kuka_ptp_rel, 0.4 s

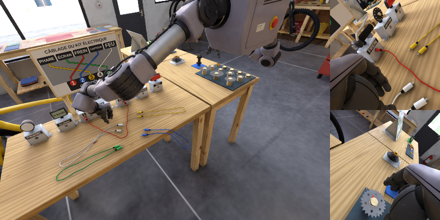R joints -12 26 133 18 -82 18, 400 -331 214, 0 2 -100, 100 0 0, 96, tips 15 -12 123, 26 105 124, 5 106 125, -16 106 122, -40 102 103. L joints -16 66 76 108 -53 -72, 345 593 97, -2 -2 -100, -77 64 0, 23, tips 15 -28 124, 22 -66 125, 5 -66 125, -11 -40 66, -27 -38 60. Torso joints 619. Base. Camera -395 667 672, 66 -41 -63, -58 -81 -7

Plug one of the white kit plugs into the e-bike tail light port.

R: PTP_REL {A1 -0.16, A2 0.30, A3 0.08, A4 0.12, A5 0.10, A6 0.21}
L: PTP_REL {A1 -0.39, A2 -0.75, A3 0.06, A4 -0.43, A5 0.43, A6 -0.31}
L: GRIP(23.1)
